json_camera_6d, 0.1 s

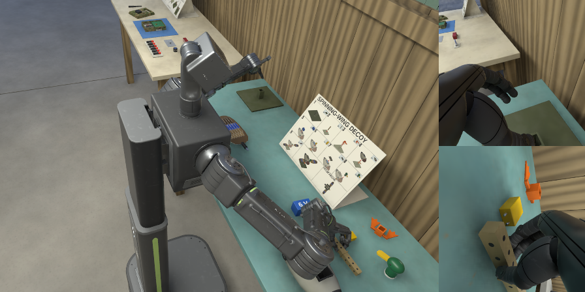R 435 365 1236, 17 97 19, 91 -23 35, 14, tips 13 25 104, 20 51 106, 5 52 105, -8 33 52, -17 33 47. L 212 -381 1814, 46 48 74, 39 64 -66, 50, tips 12 -7 104, 20 -70 105, 6 -70 105, -8 -34 55, -18 -33 50. Base. Camera 1888, 8 -74 -67
{"right": {"position": [0.435, 0.365, 1.236], "rotation": [-0.383, -0.108, 0.917, 0.908, -0.229, 0.352], "gripper": 0.014, "thumb": [0.013, 0.025, 0.104], "index": [0.020, 0.051, 0.106], "middle": [0.005, 0.052, 0.105], "ring": [-0.008, 0.033, 0.052], "little": [-0.017, 0.033, 0.047]}, "left": {"position": [0.212, -0.381, 1.814], "rotation": [0.794, -0.598, -0.110, 0.392, 0.641, -0.660], "gripper": 0.050, "thumb": [0.012, -0.007, 0.104], "index": [0.020, -0.070, 0.105], "middle": [0.006, -0.070, 0.105], "ring": [-0.008, -0.034, 0.055], "little": [-0.018, -0.033, 0.050]}, "base": [0.000, 0.000, 0.000]}

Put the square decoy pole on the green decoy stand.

{"right": {"position": [0.441, 0.337, 1.212], "rotation": [-0.375, -0.128, 0.918, 0.912, -0.230, 0.341], "gripper": 0.000, "thumb": [0.015, 0.046, 0.097], "index": [0.018, 0.039, 0.102], "middle": [0.004, 0.042, 0.101], "ring": [-0.008, 0.034, 0.050], "little": [-0.017, 0.033, 0.045]}, "left": {"position": [0.212, -0.381, 1.814], "rotation": [0.794, -0.598, -0.110, 0.392, 0.641, -0.660], "gripper": 0.050, "thumb": [0.012, -0.008, 0.104], "index": [0.019, -0.070, 0.105], "middle": [0.006, -0.070, 0.106], "ring": [-0.008, -0.034, 0.056], "little": [-0.018, -0.033, 0.050]}, "base": [0.000, 0.000, 0.000]}
